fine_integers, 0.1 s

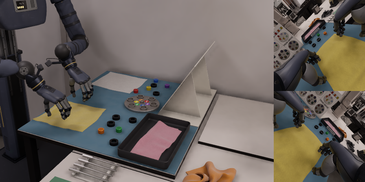R 487 -179 51, 1 1 -100, 87 49 2, 56, tips 15 11 124, 21 82 125, 4 82 125, -13 82 121, -27 85 109. L 444 -8 51, 2 0 -100, -100 3 -2, 55, tips 15 -12 124, 21 -82 125, 4 -82 125, -12 -82 122, -28 -84 109. Base. Camera 1384 -927 670, -51 75 -41, 82 57 2
48718,-17928,5068,15898,27083,280,5562,1512,1118,12442,2108,8168,12529,360,8192,12542,-1271,8196,12142,-2730,8451,10901,44405,-764,5138,-21727,22493,-191,5531,1531,-1151,12425,2099,-8199,12517,398,-8165,12537,-1214,-8212,12193,-2771,-8413,10938,0,0,0

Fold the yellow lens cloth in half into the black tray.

49381,-17808,5153,15769,27134,148,5552,1546,1133,12433,2100,8116,12542,363,8159,12523,-1269,8215,12143,-2735,8466,10898,45057,-626,5125,-21759,22527,-73,5559,1524,-1175,12426,2072,-8126,12581,352,-8204,12529,-1210,-8218,12189,-2757,-8387,10924,-1,0,0
